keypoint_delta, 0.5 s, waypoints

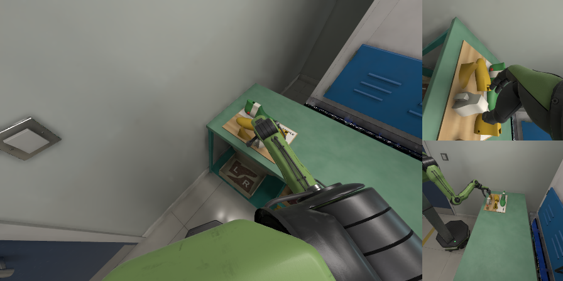R 252 607 464, 50 86 14, -28 0 96, 54, tips 15 12 124, 24 81 125, 6 81 125, -10 40 66. Base. Camera 743, 0 83 56, 100 0 0

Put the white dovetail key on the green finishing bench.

R515546505497503493494504501t500500500i500500500m500500500r500500500 B500500500
